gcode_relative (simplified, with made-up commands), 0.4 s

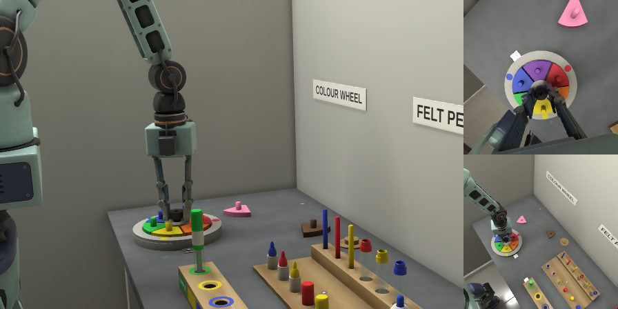R 360 221 857, 0 1 -100, 92 -39 0, 30. Base. Camera 119 -1057 1239, 27 94 -20, 96 -29 -5

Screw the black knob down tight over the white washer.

G91 G1 X0.0 Y0.0 Z0.0 A0.1 B0.3 C-17.0 S0.2
